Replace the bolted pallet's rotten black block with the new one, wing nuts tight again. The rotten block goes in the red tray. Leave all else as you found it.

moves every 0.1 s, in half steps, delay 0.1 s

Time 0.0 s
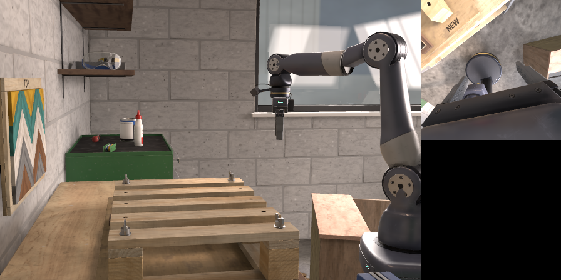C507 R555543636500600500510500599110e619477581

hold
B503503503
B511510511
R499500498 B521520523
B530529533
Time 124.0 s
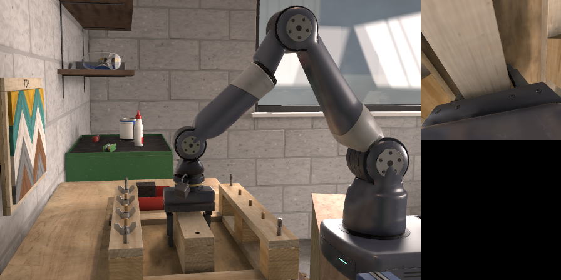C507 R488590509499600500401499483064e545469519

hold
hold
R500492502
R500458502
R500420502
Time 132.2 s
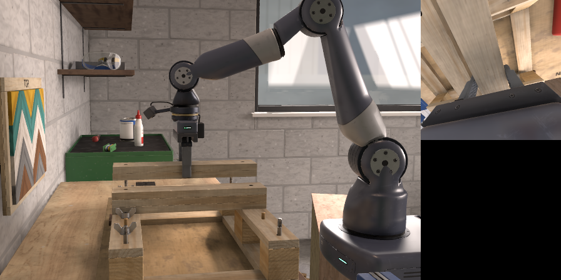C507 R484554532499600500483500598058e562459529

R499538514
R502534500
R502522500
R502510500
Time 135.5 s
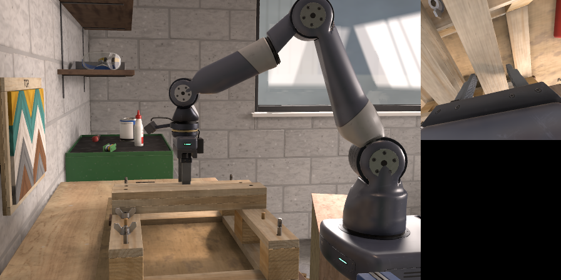C507 R484563536499600501482499598069e557461531

R502498502500500500500
hold
hold
R500496500
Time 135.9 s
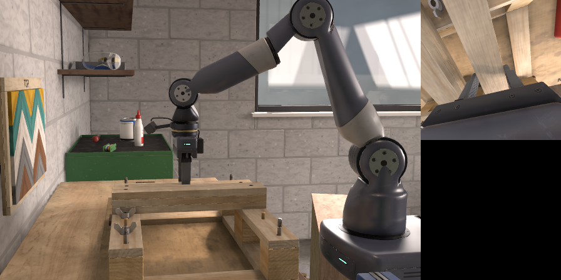C507 R484563536499600501482499598057e557461531

R502480500
R500462506
R497462532
R491470562
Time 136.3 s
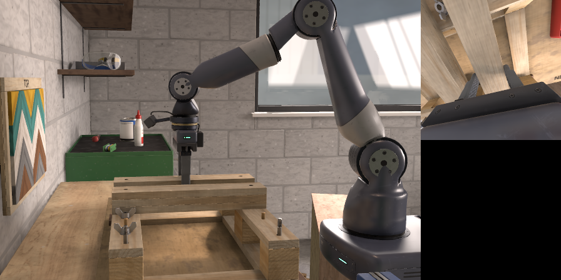C507 R483558537499600501482499598057e559461531

R485484581
R486494587
R486500585
R489502573
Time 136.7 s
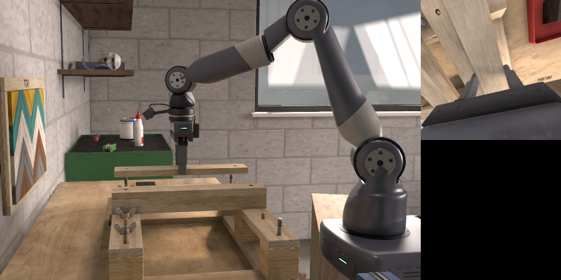C507 R480556554499600500482500598057e557462536

R494508544
R499512514
hold
hold
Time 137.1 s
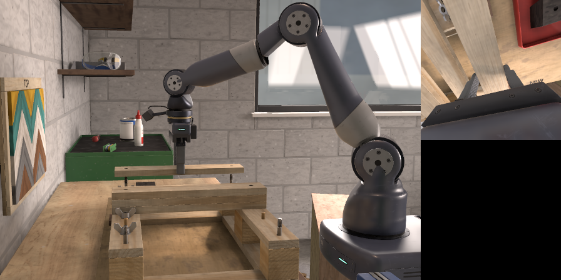C507 R479558562499600501482499598057e554464541

R502498500
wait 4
R504498498
hold
R502498500
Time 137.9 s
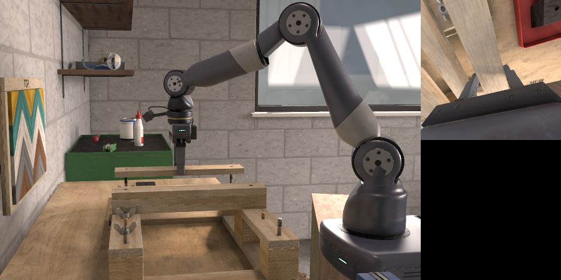C507 R479558562499600501482499598057e554464541

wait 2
R500500500500500502500
R500502500500500504500
R502508500
R502514500
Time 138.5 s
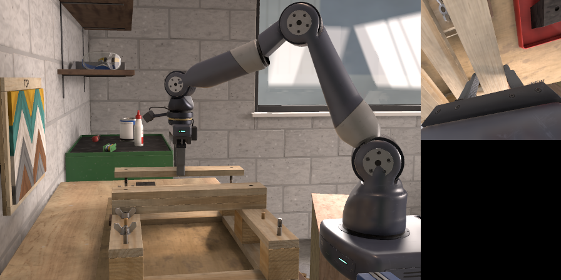C507 R479559562497600501482499598057e554464541

hold
hold
hold
R502508500
R502518500
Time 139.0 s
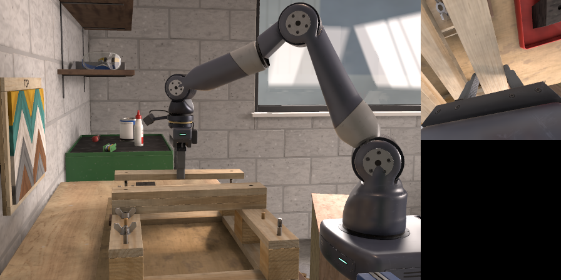C507 R479561562497600501482499598057e554464541

R502522500
R500520500
R500518500
R502516500
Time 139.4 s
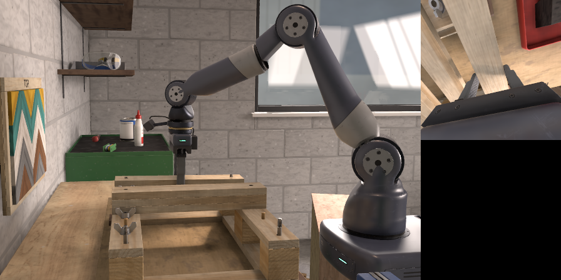C507 R479565562497600501482499598057e552466541

R502508500
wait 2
R502502498
R504504496
R504504498
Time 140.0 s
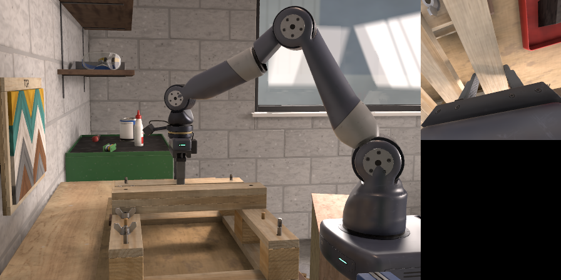C507 R479567561498600501482499598057e551466541

R506504500
R506504504
R504504506
R500504506
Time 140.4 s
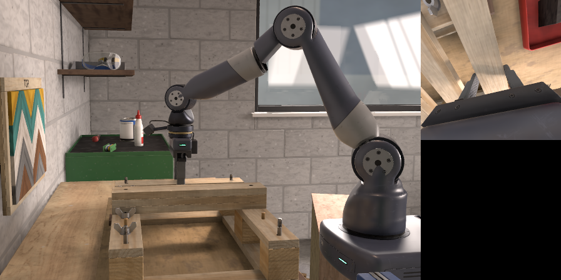C507 R479567561498600500482499598057e551466541

R498504506
R496504502
R496504500
R498504496
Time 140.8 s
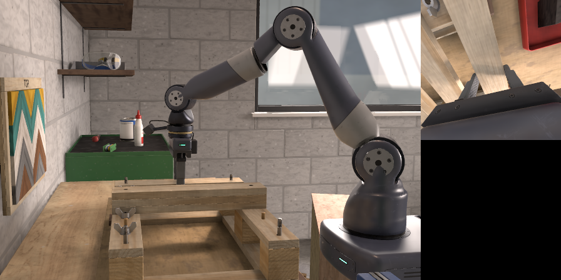C507 R479567562497600500482499598057e551466542

R500504494
R502504494
R506504496
R504504500
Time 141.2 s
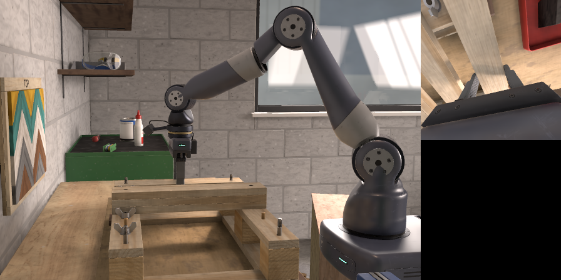C507 R479567561497600501482499598057e551466541

R504502502
hold
R502502502
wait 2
R504504502
R506504504
R502504506
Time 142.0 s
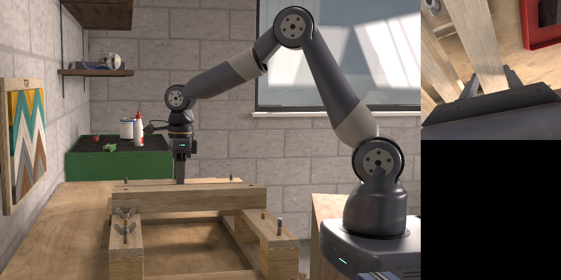C507 R479567561497600500482499598057e551466542

R498504504
R496504502
R494504498
R496504496
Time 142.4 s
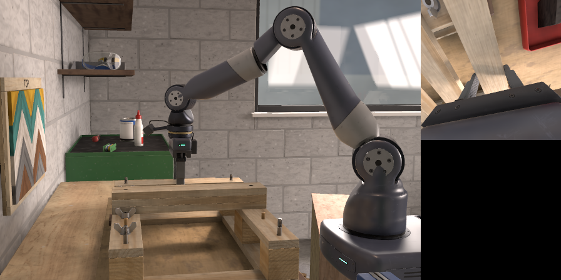C507 R478567562497600500482499598057e551466542

R498504494
R502504492
R504504492
R506504496
